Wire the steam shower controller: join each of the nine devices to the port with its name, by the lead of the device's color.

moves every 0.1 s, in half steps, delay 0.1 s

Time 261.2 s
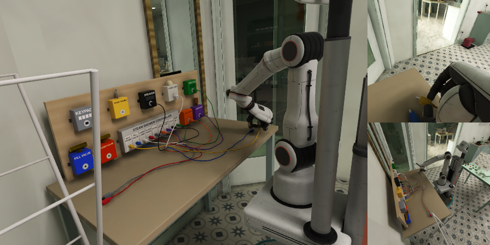C517 R591610556498590544599506492002t524550654i526583656m509564589r486560580l469559572e595510438

R414446466500480500500t502509497i502491495
R407450466500478500500t502510496i502489494
R409456463498478500500t502511496i502488494
R407456462498478500500t502512496
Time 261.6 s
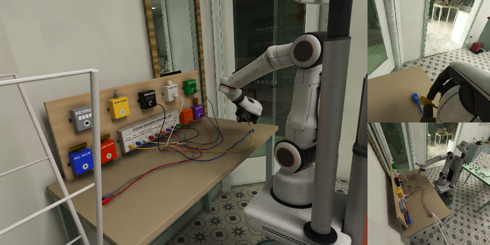C517 R572599549492590543600505506001t524550654i526582656m509564589r486560579l469559572e600511433

R405460462498480500500
R405462462500480500500
R405464462500478500500
R404464460498478502500
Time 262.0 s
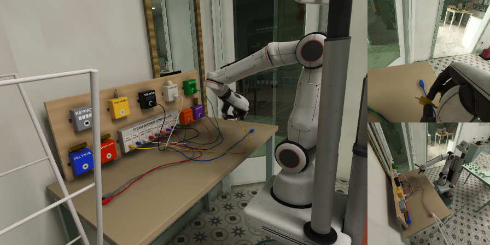C517 R552590540488590542598504521001t524551654i526583657m509564589r486560579l469559572e602511434

R404466460498478502500
R402466461498478500500
R402468461498478500500
R405470462500478502500
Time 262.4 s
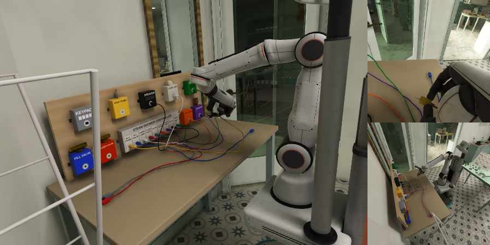C517 R531583532482590539594503535001t524551654i526583657m509564589r486560579l469559572e599510439

R404470460500478502500
R402470461500478500500
R401470463500478500500
R400472461498478502500
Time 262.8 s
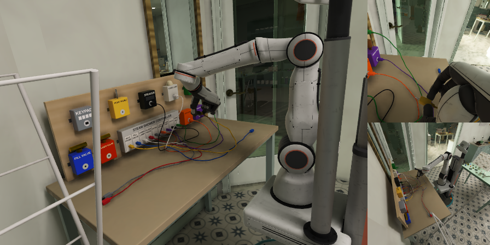C517 R509577523477590537587502549001t524551654i526583657m509564589r486560579l469559572e591510443

R402472461498478502500
R400472461500478502500
R401476465500478502500
R399476465500478502500
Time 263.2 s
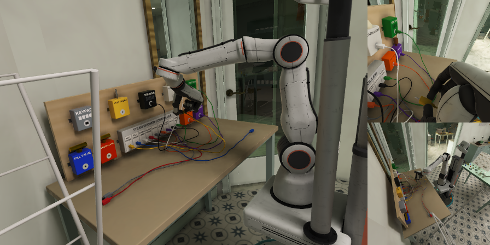C517 R488571515473590533579502561001t524551654i526583657m509564589r486560579l469559572e580511445

R399476465500478502500
R399478465500478502500
R398480468500478502500
R394482470500478502500
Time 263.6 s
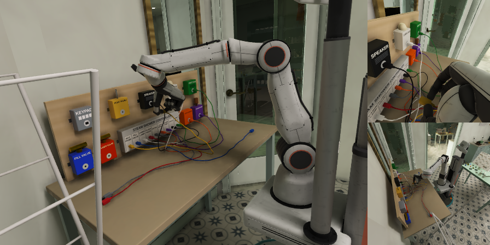C517 R466566507469591528569501573001t524551654i526583657m509564589r486560579l469559572e566514446

R397486476500480502500
R397490484500482502500
R409496496501488504500t503511496i502487493
R431504512501494504500
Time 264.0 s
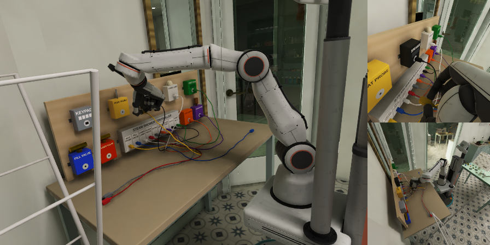C517 R443564502466591524559500581001t524551654i526583657m509564589r486560579l469559572e549522447

R461506518501496504500
R484502511
hold
Rt503510496i502489494r499501499
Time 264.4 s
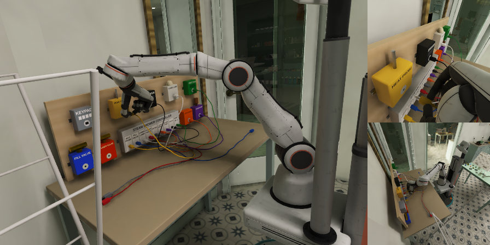C517 R435565505465591524557501582001t525551654i526582656m509564589r486560579l469559572e544525448

Rt502505498i501493496m500500499
Rt502504499i501494497
hold
R504496501
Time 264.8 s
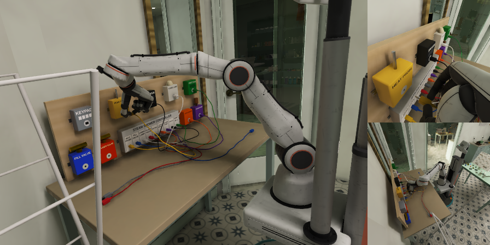C517 R435565505464590524557501582002t525550655i526582656m509564588r485561579l469559572e544524448

hold
hold
hold
hold
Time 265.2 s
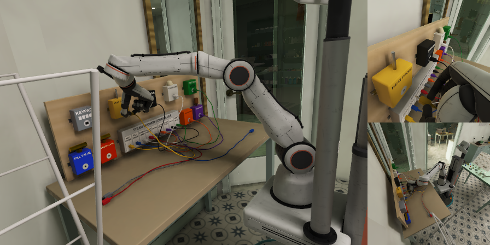C517 R435565505464590524557501582002t525550655i526582656m509564588r485561579l469559572e545524448

hold
R494498509502498502500
R485498517502496502500
R480498522500496502500
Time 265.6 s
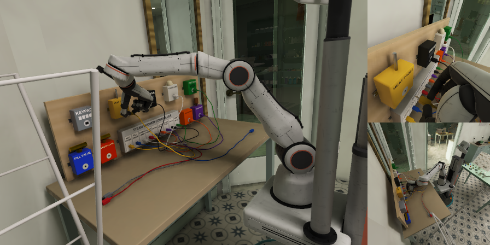C517 R433565507464590524556500583002t525550655i526582656m509564588r485561579l469559572e543525448

R482498520501496504500
R487498515
R490496512502498502500t501506498i501493496m500500501
R492496510t501505498i501494497
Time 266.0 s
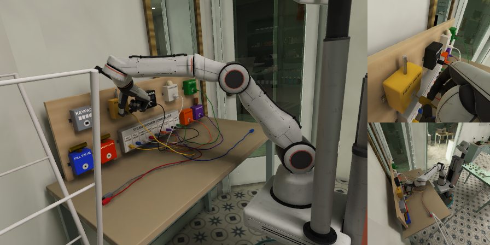C517 R430565510462589524554500584002t525550655i526582656m509564589r485561579l469559572e540527450

R492498510
R495496507500500502500
hold
R502498502t501506498i501493496
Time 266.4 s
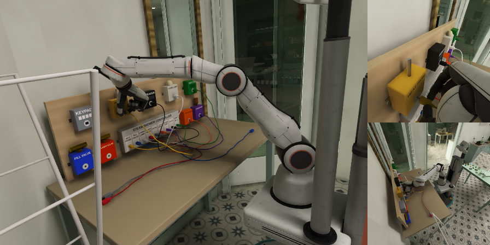C517 R428564512462589524554500584002t525549654i526582656m509564589r485561579l469559572e539529450

Rt502508497i502492495
Rt502511496i502489494r500500501
R496498503t503517493i503484491l501500501
R493498506t504519491i504481489
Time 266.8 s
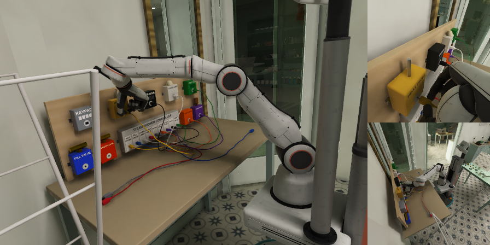C517 R428564512462589524554500584001t525550654i526582656m509564589r486561580l469559572e539529450

R491498508r500500499
R490498510
R488498511l500500499
R488500511r500501499
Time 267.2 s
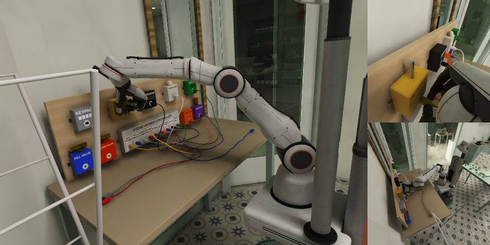C517 R426564513462589524555501584001t525551654i526582656m509564589r486561580l469559572e536531451

R489500508
R491500508t503519491i504481490
hold
hold
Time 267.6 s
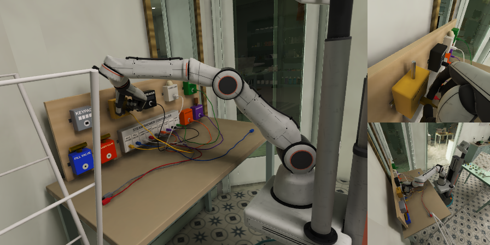C517 R426564513461589525555501583002t524551654i530583657m509564589r486561579l468559572e536531451

hold
hold
hold
hold
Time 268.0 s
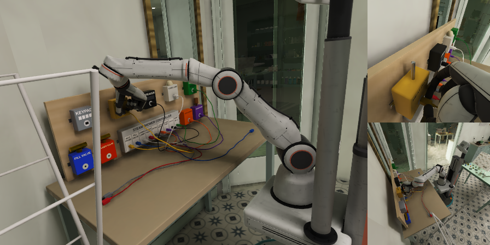C517 R426564513461589525556501583002t523551654i531583658m509564589r486561579l468559572e535532451

hold
R496500503t503514494i498484491
R500498500t501504498i499495498
Rt501499500i501500500
Rt501498500i502502500
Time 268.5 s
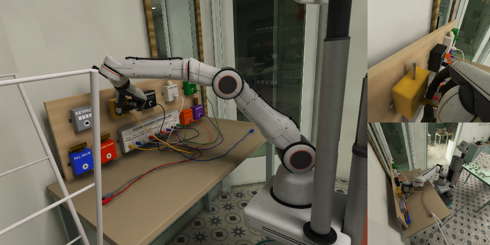C517 R426564513462589525555500584003t523550654i530584658m509564589r486561579l468559572e536531451

Rt500498500i501502500
Rt500498500i500502500
Rt500496500i500505500m500500501r500500501l500500501
Rt500497500i500505500
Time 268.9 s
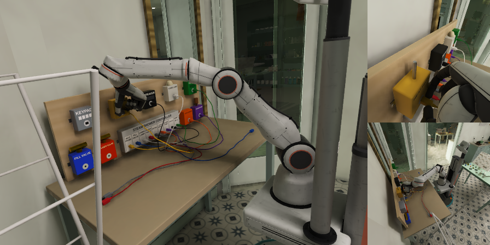C517 R426564513462589525554500584007t523547654i531587657m509564590r486561579l468559572e536531451

Rt500499500i500505500
R504494499t500499500i499504500m500499502r500499501l501499501
R511480496t501495501i497507500m500499507r500497506l500500504
R520466488i496504500m500498510r500499506l501499505
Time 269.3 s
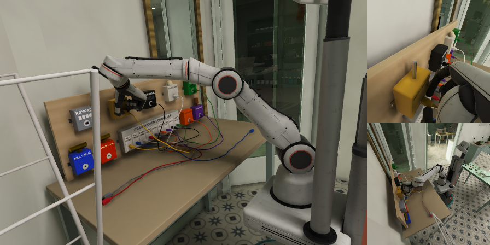C517 R426563513462589524554500584013t523544654i530593657m509563593r486560582l468559574e536531451

R544464475500498500500i497501499m500499510r500499505l501499504
R566474464500496500500i497498499m500500507r500500503l502497505
R581488465500492500500i497498500r500500503l501497504
R582506471498488498500i498499500m500500502r500500503l501498504
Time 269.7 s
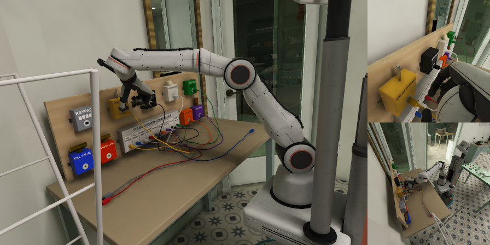C517 R438558506460589523551500586016t524540655i525594657m509562604r486559588l470555581e552520448

R585526477497484496500r500500503
R588538482499480496500r500500503l501500502
R587548488499480496500r500499502l500501502
R585554495497482496500r500499502
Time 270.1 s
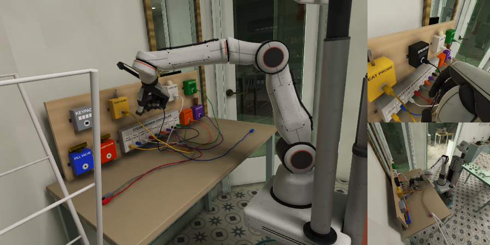C517 R456565502459589517538500592016t524540655i524594657m509562605r486558592l470555584e576511445

R580560504497482496500
R577564509499480496500r500499501
R574566512499482496500
R568566515499484496500
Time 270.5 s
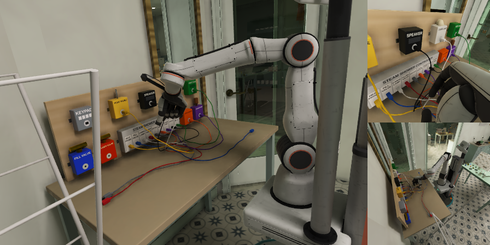C517 R472579503458590511524500597016t524540655i524594657m509562605r486557594l470556585e595510442

R556558515500490498500
R543546512500494498500
R526528507
R513510504
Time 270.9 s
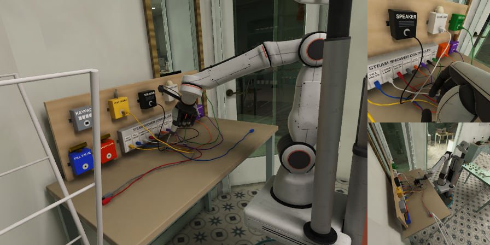C517 R481590505458591508518500598016t524540655i524594657m509562605r486557594l470556585e603510439

R502500502
hold
hold
hold
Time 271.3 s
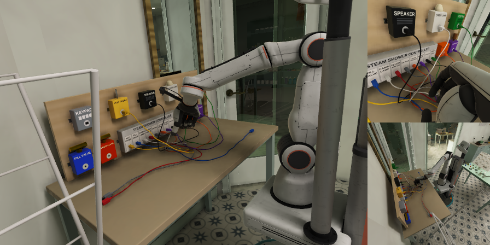C517 R481590505459591508519500598016t524540655i524594657m509562605r486557594l470556585e603510439

B500502500
B501509500
B502522500
B502536500
B503547500
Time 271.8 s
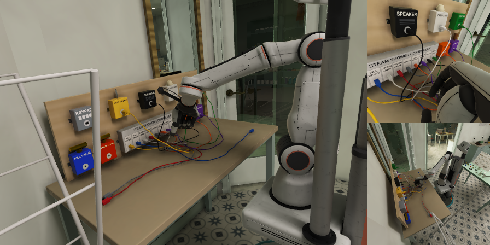C517 R477590501458591508518500598016t524540655i524594657m509562605r486557594l470556585e597510433

B503555500
B504560500
B504562499
B504561499
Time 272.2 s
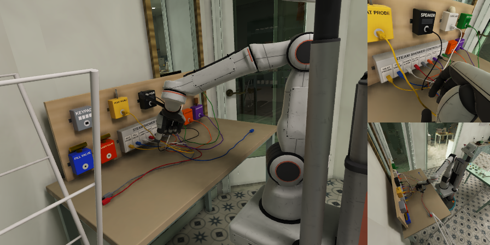C517 R460590484459591508519500598016t524540655i524594657m509562605r486557594l470556585e579510415

B503555500
B502548500
B502538500
B502524500
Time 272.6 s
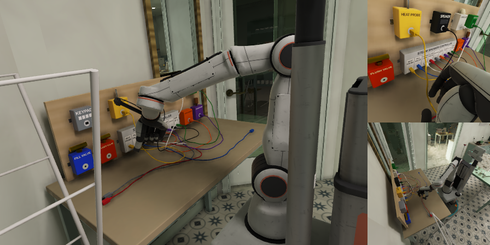C517 R444590467459591508519500598016t524540655i524594657m509562605r486557594l470556585e564510400

R505498503 B501510500
hold
hold
hold
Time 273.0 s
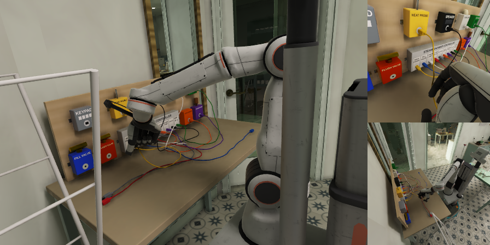C517 R441590465459591508519500598016t524540655i524594657m509562605r486557594l470556585e563510398

hold
hold
hold
R495500487500502500500t501502500i500498500
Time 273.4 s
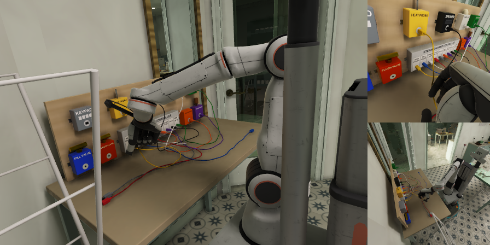C517 R441590464459591508519500598016t524540655i524594657m509562605r486557594l470556585e563510398

R488502470500504500500t501507500i501492500
R480516449500512500500t500511500i501488500
R470532435500520500500t500510500i501489500
R465550429500526500500t500507500i501495500
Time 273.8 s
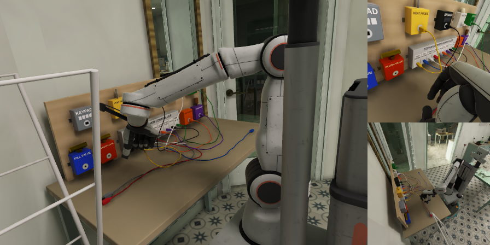C517 R437593455459591512527499596000t524550655i525582657m509562605r486557594l470556585e557510401

R464560434498530502500t500497499i500498499
R469570447498528502500t501503496i502491495m500500497r500500497l501500497
R474574464498522500500t500501500i500499500m499500501r499500500l501500500
R485564485498512500500t500504499i500497499m499500500r499500500l500500499
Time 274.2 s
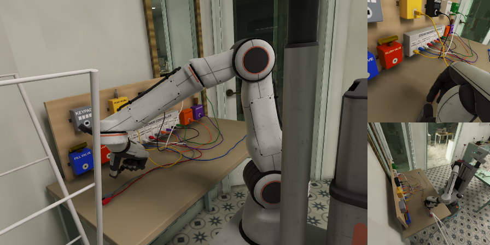C517 R429607443462590521546499589000t525553653i527576654m509561603r486557592l470556583e537511401

R493546497498506500500t501509497i501494497m500500497r500501497l500501497
R500522500t500500501i500501501m500500501r500500501l500500501
Ri499505503
Rt499497502
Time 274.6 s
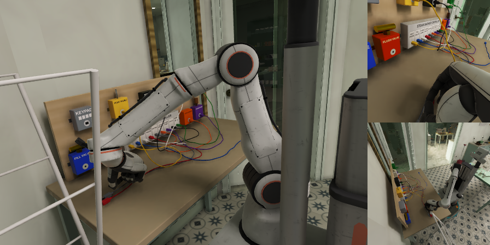C517 R428614443462590521549500587000t525555654i527578656m509561605r486557593l470556584e532512401

R502498502
R503500504
R506510507
R511520512
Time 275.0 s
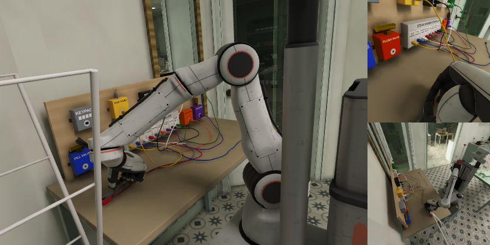C517 R429615443462590521549500587000t524554654i526580657m509562605r486557594l470556585e533512401

R511526514
R508524511
R507520505
R508514498500498500500
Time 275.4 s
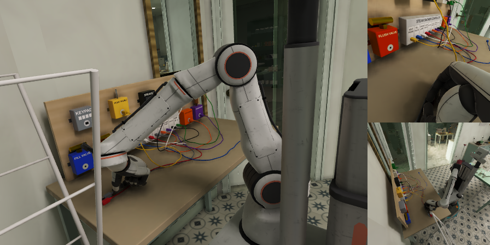C517 R430620445462590521549500587000t524554654i526580657m509562605r486557594l470556585e531512401

R514508491
R521502483
R528500476
R532500469
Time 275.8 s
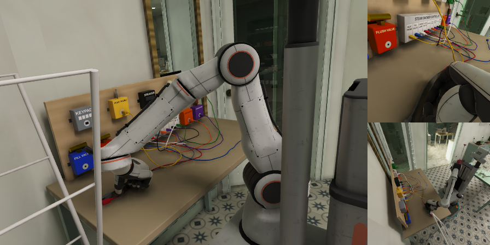C517 R434621442462590521548500588000t525554654i526580657m509562605r486557594l470556585e534512400

R534500467
R536500466
R532498469
R527498474t500499501
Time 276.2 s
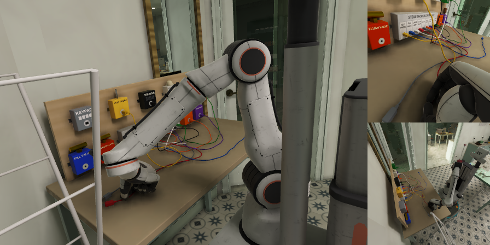C517 R441621435462590521548500588000t525554654i526580657m509562605r486557594l470556585e540511400

R519498482
R514494489
R507486494
R502476500
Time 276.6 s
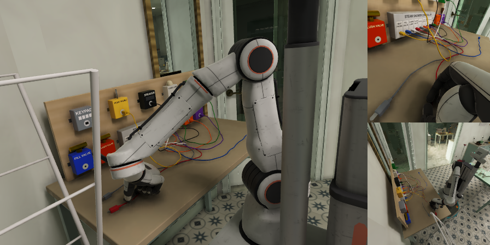C517 R444620431462590521548500588000t525553655i526580657m509562605r486557594l470556585e543510400

R500468502
R500466502
R500478502
R502492502
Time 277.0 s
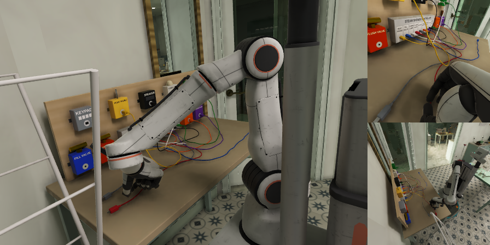C517 R444614431462590520548500588000t525553655i526580657m509562605r486557594l470556585e546510400

hold
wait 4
R500500500
hold
hold
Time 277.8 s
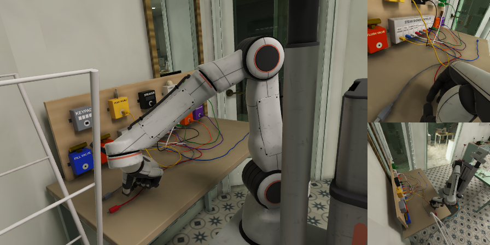C517 R444614431462590520548500588000t525553655i526580657m509562605r486557594l470556585e546510400

hold
R498484502500494500500t500495500i499505500
R495472503500486500500t500489500i499511500
R490470500500476500500t499488501i498512500
R485478497500468500500t500492500
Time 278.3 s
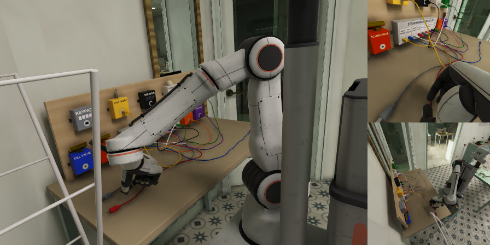C517 R442611431461590518541500591008t525545655i525588657m509562605r486557594l470556585e551510401

R483484495500464500500
R482488493498462500500t500499499
R486490491498462500500
R485492489500462502500
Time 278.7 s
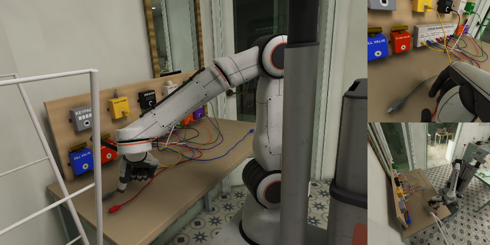C517 R438608430458591506515501599016t524540655i524593657m509562605r486557594l470556585e560510402

R487496486500462502500
R489498484500464502500
R490498482500464502500
R492500479498462500500
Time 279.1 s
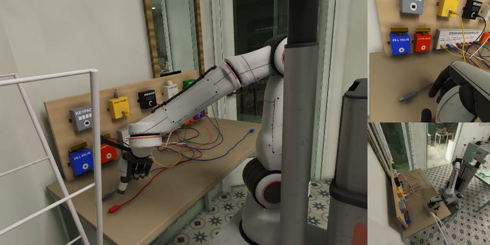C517 R435607426458591495487500599016t524540655i524593657m509562605r486557594l470556585e566511402

R494502481498462500500
R496502480500462502500
R500504478500462502500
R499508476498462500500
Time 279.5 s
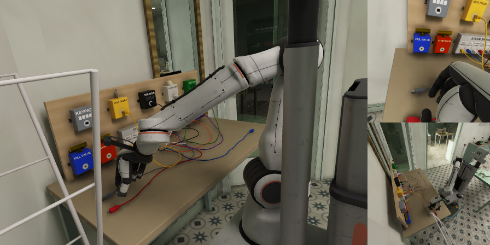C517 R434608420461591483460500592016t524540655i524593657m509562605r486557594l470556585e572512401

R501512475498464500500
R503518477498466502500
R505526483498474502500
R502532489498484500500
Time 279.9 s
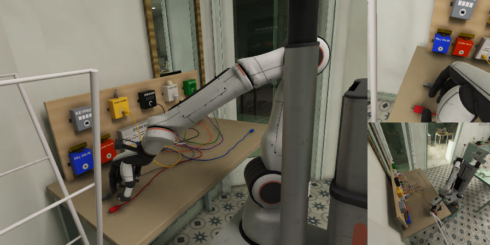C517 R434611415467591474437500578016t524540655i524593657m509562605r486557594l470556585e573512399

R501522494500492500500
hold
hold
hold
